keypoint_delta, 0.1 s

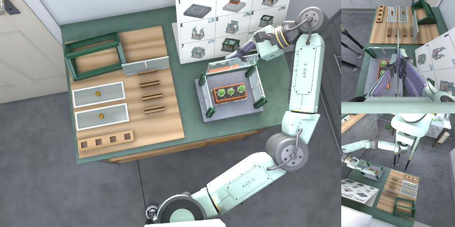R 211 812 362, -72 68 -15, -20 0 98, 2. Base. Camera 1035, 1 98 22, 100 -1 0

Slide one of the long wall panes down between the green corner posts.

R500504499499500504501500496
